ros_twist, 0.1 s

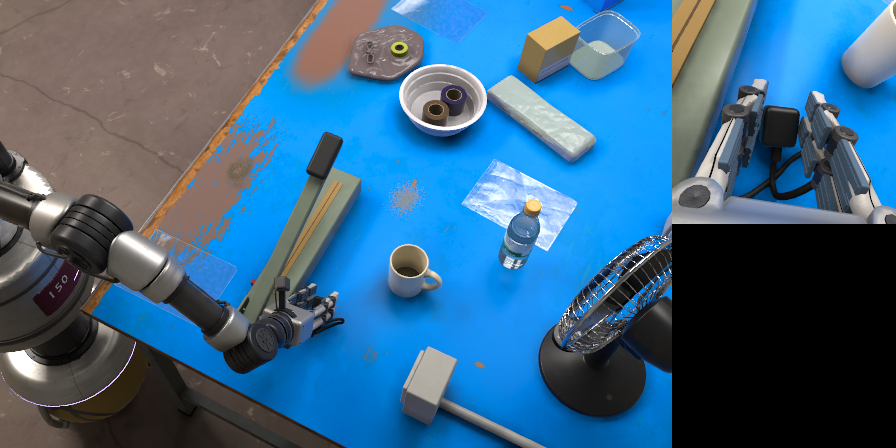R 687 141 53, 18 76 -62, 98 -10 16, 39. Camera 954 -434 1376, -19 49 -85, 93 35 -1

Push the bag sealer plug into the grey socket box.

twist: {linear: {x: 0.005, y: -0.011, z: -0.002}, angular: {x: -0.65, y: 0.14, z: 0.13}}
gripper: {position: 0.033}
